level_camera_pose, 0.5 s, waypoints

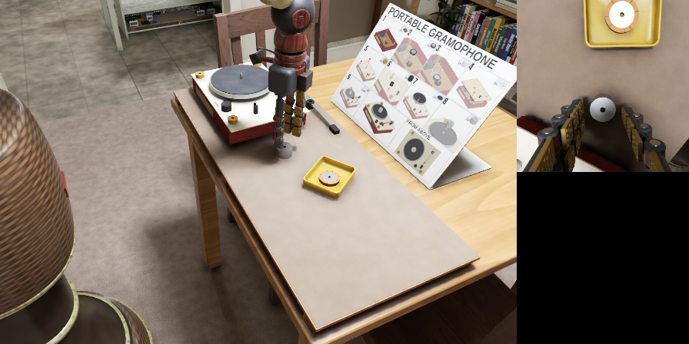R 63 566 795, 0 100 0, -53 0 -85, 49. Base. Camera 658, 0 65 76, 100 0 0
R516641449500600500447500415049 B500500500

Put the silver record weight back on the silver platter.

R516650449500600500447500415049
